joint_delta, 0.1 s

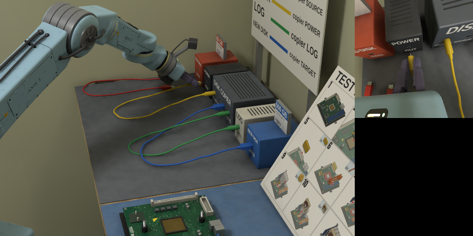R joints 15 61 13 63 -91 49 -96, 801 -228 49, 45 -62 -64, -81 -59 1, 10. Torso joints 488. Camera -570 -725 723, 82 33 -47, 36 -93 -1

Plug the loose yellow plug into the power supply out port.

R501503501492503501492490
